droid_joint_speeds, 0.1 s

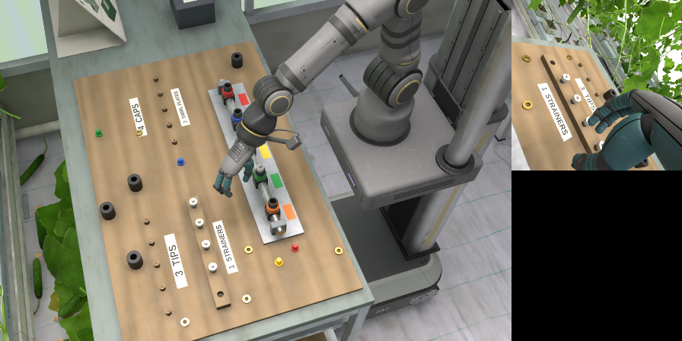R joints -15 1 -1 121 16 22 -22, 464 127 127, 0 0 -100, 92 38 0, 36, tips 13 15 104, 20 64 106, 6 64 105. Torso joints 511. Base. Camera 626 767 1135, -17 -54 -82, -95 30 0

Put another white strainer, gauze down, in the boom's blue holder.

[-0.31, 0.83, -0.11, -0.76, -0.41, -0.09, 0.63, 0.55, 0.000, 0.000, 0.000, 0.000, 0.000, 0.000, 0.000, 0.000, 0.000, 0.000, 0.000, 0.000, 0.00]
